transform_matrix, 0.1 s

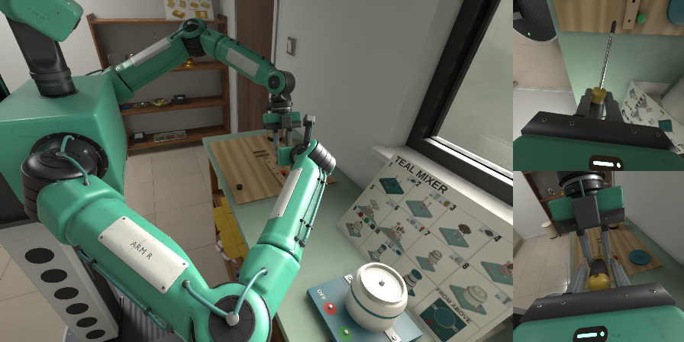R 609 -134 256, 15 90 -42, 99 -16 1, 45. L 616 -98 236, -5 -36 -93, 99 -15 1, 26. Base. Camera 275 -729 647, 30 76 -57, 94 -35 3
right matrix: 0.059 0.987 0.148 0.609 0.411 -0.160 0.898 -0.134 0.910 0.008 -0.415 0.256; gripper: 0.045
left matrix: 0.140 0.989 -0.049 0.616 0.921 -0.148 -0.360 -0.098 -0.363 0.005 -0.932 0.236; gripper: 0.026
base: 0.000 0.000 0.000

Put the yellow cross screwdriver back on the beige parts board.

right matrix: 0.059 0.987 0.149 0.609 0.411 -0.160 0.898 -0.133 0.910 0.008 -0.415 0.256; gripper: 0.054
left matrix: 0.139 0.989 -0.049 0.616 0.921 -0.148 -0.361 -0.097 -0.364 0.005 -0.931 0.236; gripper: 0.017
